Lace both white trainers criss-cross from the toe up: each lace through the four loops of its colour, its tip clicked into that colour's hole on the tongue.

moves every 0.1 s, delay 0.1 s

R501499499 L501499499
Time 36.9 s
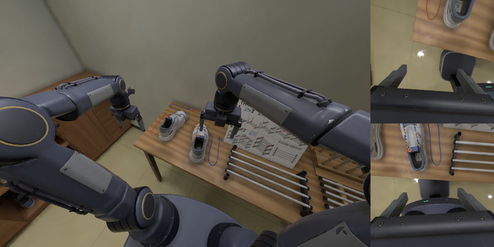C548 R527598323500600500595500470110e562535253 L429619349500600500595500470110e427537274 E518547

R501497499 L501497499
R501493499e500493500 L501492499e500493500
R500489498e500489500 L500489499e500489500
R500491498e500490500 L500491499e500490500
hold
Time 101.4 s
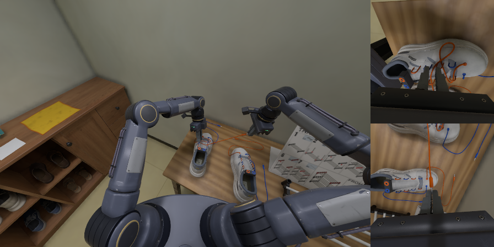C549 R578623338496599509505491599002e617572263 L517657349512590458553530579013e458577322 E500549

R541466495508496498500e504502474
R539468495507497498500
R532473496505497499500
R524480497503498499500
R514488498 L498493502
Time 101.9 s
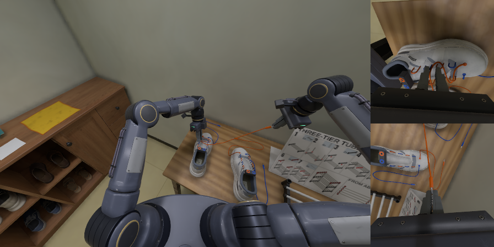C549 R598607336497598522498478598002e619573251 L517657350512590458553530579013e458577323 E500549

R505494499 L497483506
L496471512
L495462516
L495467514
L497482506
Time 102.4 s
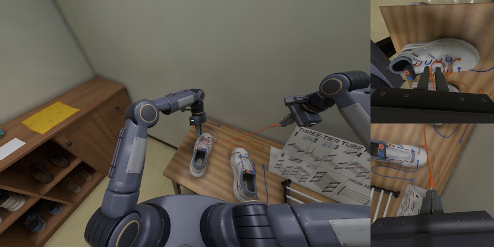C549 R602604336498597522497478597002e619572250 L516647354512590458553530579013e458575322 E500549

L498496500
hold
hold
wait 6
R496500499500503501500 L498499499501502499500
R492502499500507502500 L497498499501504498500
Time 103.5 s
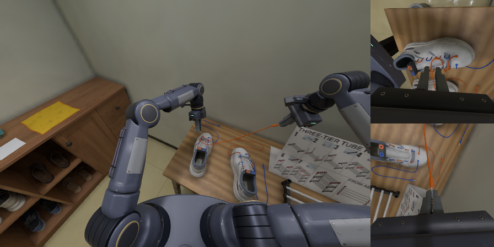C549 R602604336497597522497478597002e619572250 L515642356512590458553530579013e459575321 E500549

R486504500500511503500 L496498498502507496500
R481506501500515505500 L495498497502510494500
R478507502500518506500 L494498496502513493500
R477508502500519506500 L493498497503514493500
R477507502500519506500e496494504 L493498497503513493500
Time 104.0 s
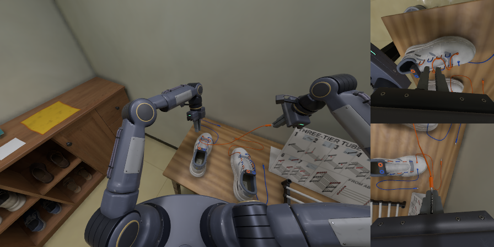C549 R595607336496597523519478596002e617570250 L514642356513590459566523571013e456573321 E500549

R476507502500519506500 L493497497503513493500
R476507503500520506500 L494498497503514493500
R476508502499520507500 L494498497503514492500e488500501
R478509503499519507500 L493498497503513493500e487501502
R478511505499519506500 L493497497503513493500
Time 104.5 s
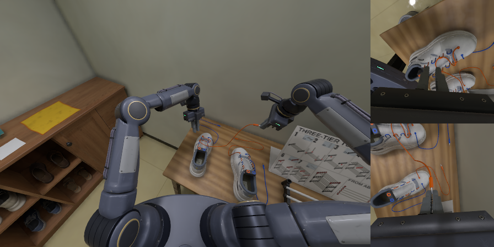C549 R584611338494597524553483583002e614565251 L511641355515591461584510554013e450572321 E500549

R480515509500519505500 L494497497503513493500
R481520512500520505500 L494498496503513493500
R481524515500520505500 L493498497503513493500
R482525516500519505500e496499522 L493498497503513493500
R482525517501520505500e498503524 L493498497503514493500
